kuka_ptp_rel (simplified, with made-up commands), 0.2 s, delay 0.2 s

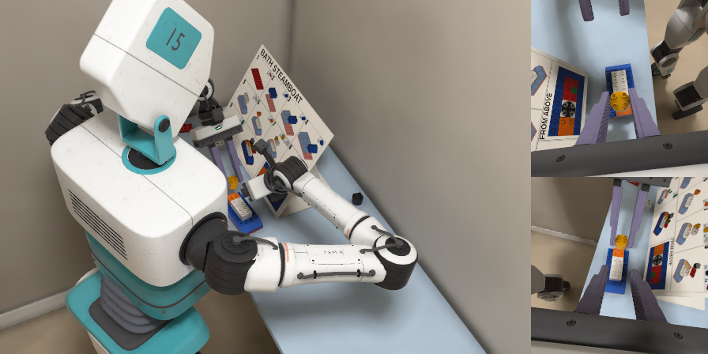R joints 77 41 -90 126 -112 52 13, 375 21 176, 16 59 -79, 97 -25 0, 37. L joints 36 44 -42 101 -91 85 -65, 402 125 105, -16 -58 -80, -97 25 1, 31. Torso joints 387. Base. Camera -416 -739 1433, 50 45 -74, 69 -72 2

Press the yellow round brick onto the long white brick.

L: PTP_REL {A1 -0.89, A2 -1.25, A3 -1.33, A4 0.17, A5 -2.31, A6 -1.77, A7 1.00}
L: GRIP(0.4)
